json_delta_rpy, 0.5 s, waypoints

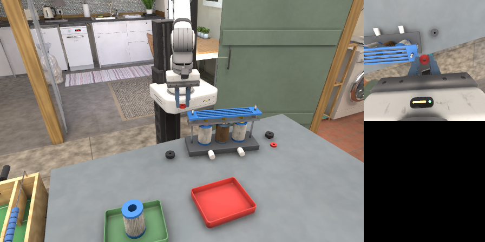R 519 -227 210, 0 0 -100, -31 -95 0, 25. Camera 1187 -577 583, -76 40 -51, 46 89 0

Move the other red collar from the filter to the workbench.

{"arm": {"position": {"x": -24.1, "y": -58.1, "z": -93.7}, "rotation": {"roll": 0.0, "pitch": 0.1, "yaw": 0.0}, "grip": 0.01}}
